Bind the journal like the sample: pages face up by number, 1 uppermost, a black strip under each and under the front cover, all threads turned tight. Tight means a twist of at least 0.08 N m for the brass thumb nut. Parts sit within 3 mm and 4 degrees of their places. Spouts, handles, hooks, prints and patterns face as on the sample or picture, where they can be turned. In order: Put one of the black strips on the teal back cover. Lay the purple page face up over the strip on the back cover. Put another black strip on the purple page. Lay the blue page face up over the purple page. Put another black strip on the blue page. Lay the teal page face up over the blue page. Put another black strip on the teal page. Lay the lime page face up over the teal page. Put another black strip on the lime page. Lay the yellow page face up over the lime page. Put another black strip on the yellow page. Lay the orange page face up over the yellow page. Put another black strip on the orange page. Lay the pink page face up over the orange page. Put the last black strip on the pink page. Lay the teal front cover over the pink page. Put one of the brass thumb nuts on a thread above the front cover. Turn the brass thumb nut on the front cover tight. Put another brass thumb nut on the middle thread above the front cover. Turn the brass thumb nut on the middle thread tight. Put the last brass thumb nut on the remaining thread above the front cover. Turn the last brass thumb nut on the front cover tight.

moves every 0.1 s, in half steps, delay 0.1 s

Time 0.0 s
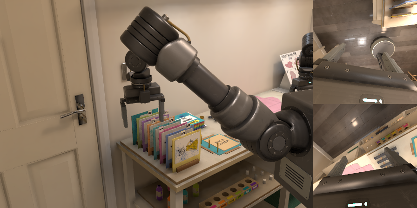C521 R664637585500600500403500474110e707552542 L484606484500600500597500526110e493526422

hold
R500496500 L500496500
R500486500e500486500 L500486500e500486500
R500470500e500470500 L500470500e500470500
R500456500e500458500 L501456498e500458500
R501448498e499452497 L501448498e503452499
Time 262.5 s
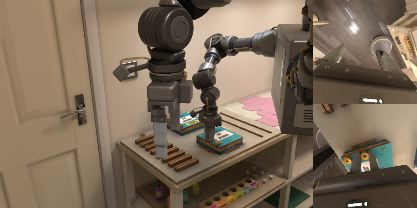C521 R555671575500600500460500592022e571572625 L501573387500600500526500596110e559493364

R500500500500618500500
R500500500500620500500
R500500500500618500500
R500500500500616500500
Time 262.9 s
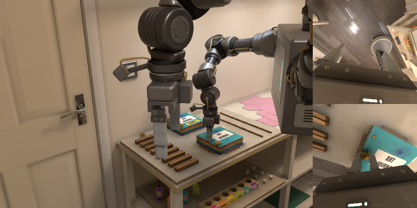C521 R555671575500600500542500591022e572573626 L501573387500600500526500596110e559493364

R500500500500618500500e502502501
R500500500500618500500
R500500500500618500500
R500500500500618500500
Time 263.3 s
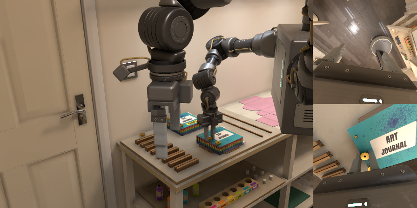C521 R555671575500600500595500531022e573574626 L501573387500600500526500596110e559493364

R500500500500618500500e502504501
R500500500500620500500
R500500500500618500500
R500500500500616500500
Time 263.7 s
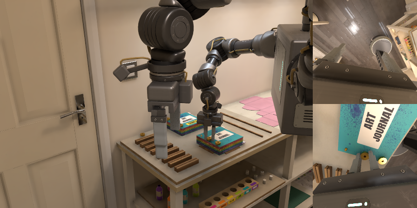C521 R555671575500600500586500449022e574576626 L501573387500600500526500596110e559493364

R500500500500618500500e502502501
R500500500500616500500
R500500500500602500500
R500500500500580500500
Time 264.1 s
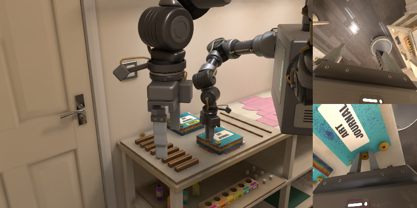C521 R555671575500600500521500402022e574577626 L501573387500600500526500596110e559493364

R500500500500548500500
hold
R500500500500504500500
hold
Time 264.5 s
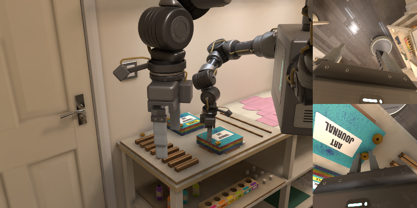C521 R555671575500600500483500401022e575578626 L501573387500600500526500596110e559493364

hold
R500500500500500500510
hold
hold
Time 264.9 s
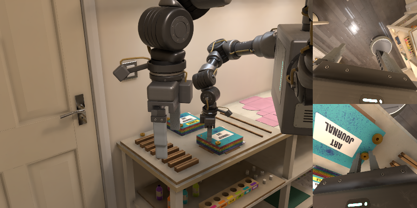C521 R555671575500600500483500402023e575578626 L501573387500600500526500596110e559493364

hold
R500500500500494500500
R500500500500470500500
R500500500500440500500
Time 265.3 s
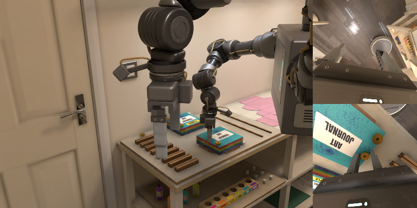C521 R555671575500600500486500401032e575578626 L501573387500600500526500596110e559493364

R500500500500412500500e496492499
R500500500500394500500
R500500500500384500500
R500500500500382500500e496492499
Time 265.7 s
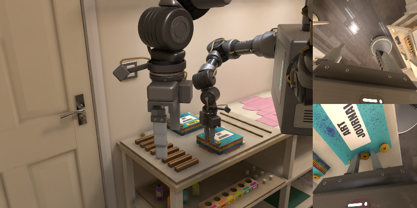C521 R555671575500600500548500413032e574577626 L501573387500600500526500596110e559493364

R500500500500382500500
R500498500500382500500
R500498500500382500500
R500500500500382500500e494490498
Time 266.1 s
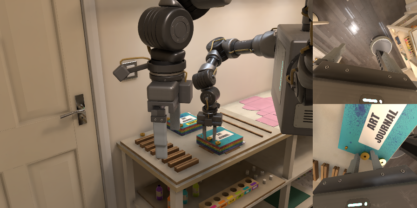C521 R555671575500600500597500477032e574576626 L501573387500600500526500596110e559493364

R500500500500382500500
R500500500500382500500
R502500501500382500500
R502500501500382500500e497492501
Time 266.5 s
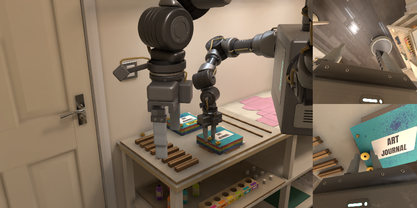C521 R555671575500600500582500557032e573574626 L501573387500600500526500596110e559493364

R500500500500384500500
R500500500500382500500
R500500500500382500500e496492499
R500500500500382500500
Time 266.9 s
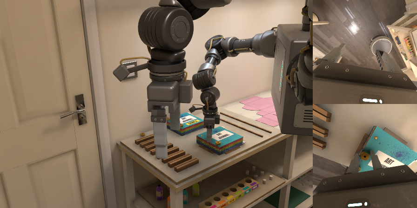C521 R555671575500600500513500599032e572573625 L501573387500600500526500596110e559493364

R500500500500382500500
R500500500500380500500e496490499
R500500500500382500500
R500498500500386500500
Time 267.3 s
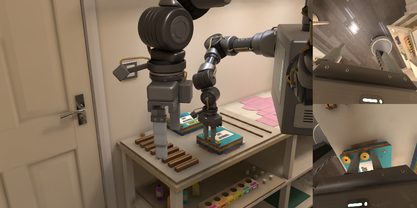C521 R555671575500600500435500576032e571572625 L501573387500600500526500596110e559493364

R500500500500400500500
R500500500498420499500
R500500500498452499500
hold
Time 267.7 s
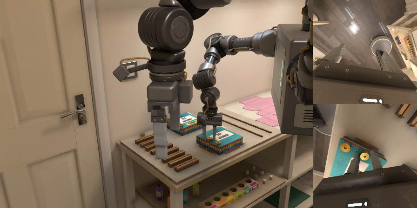C521 R555671575500600500402500520032e571571625 L501573387500600500526500596110e559493364

hold
R501500498500500500484
hold
hold
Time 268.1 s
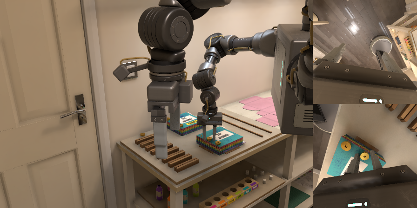C521 R555671575500600500401500517028e571571625 L501573387500600500526500596110e559493364

hold
R502500501500504500500e497494498
R502500501500522500493
R502500501500548500500
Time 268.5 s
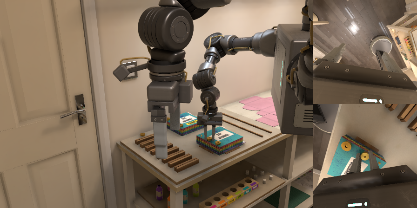C521 R555671574500600500402500519022e570570625 L501573387500600500526500596110e559493364

R500500500500578500500
R500500500500600500500
R502500501500612500500e503504502
R502500501500614500500
